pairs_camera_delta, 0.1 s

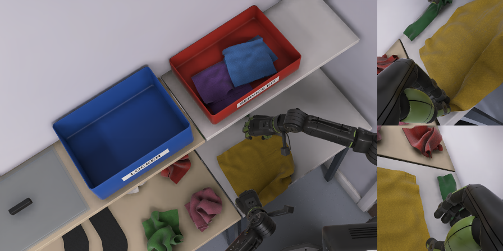R 250 41 1946, 3 28 96, -99 -12 7, 32, tips 15 23 124, 21 70 125, 4 70 125, -12 70 121, -28 72 109. L 226 282 1899, 8 33 94, 36 87 -33, 0, tips 14 -38 126, 20 -50 125, 4 -51 126, -13 -47 122, -28 -49 110. Base. Camera 1932, -10 -37 -92

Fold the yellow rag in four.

R: position x=-31 y=+12 z=+0 rotation rx=+0.1 ry=-0.8 rz=-4.3 grip=-1 thumb thumb_x=+0 thumb_y=+0 thumb_z=+0 middle middle_x=+0 middle_y=+1 middle_z=+0 ring ring_x=+0 ring_y=+0 ring_z=+0 little little_x=+0 little_y=+0 little_z=+0 | L: position x=+0 y=+0 z=+0 thumb thumb_x=+4 thumb_y=-36 thumb_z=-17 index index_x=-1 index_y=+18 index_z=-8 middle middle_x=+1 middle_y=+10 middle_z=-5 ring ring_x=+0 ring_y=-1 ring_z=+0 little little_x=+0 little_y=+0 little_z=+0 | base forward=+0 left=+0 turn_left=+0.0
